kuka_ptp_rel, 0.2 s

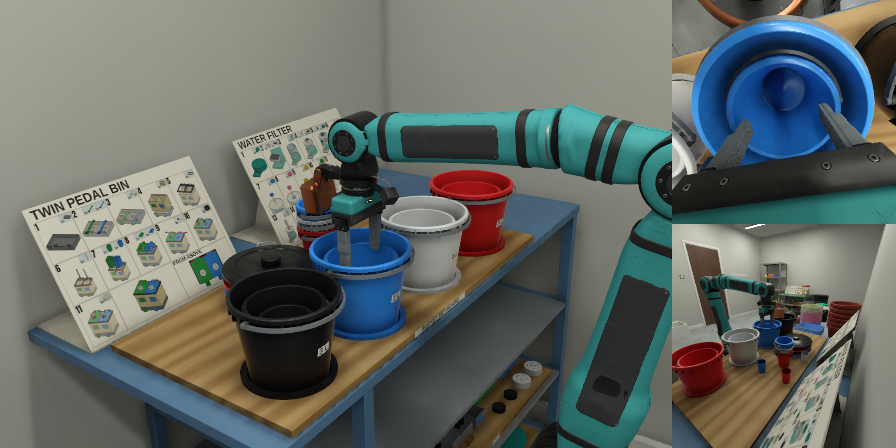R joints -2 -17 114 0 84 3, 478 19 162, 0 0 -100, 1 100 0, 86. Camera -248 1043 722, 56 -74 -37, -80 -59 -4

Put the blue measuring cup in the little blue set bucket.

PTP_REL {A1 1.32, A2 0.52, A3 -3.54, A4 0.00, A5 3.03, A6 -1.30}
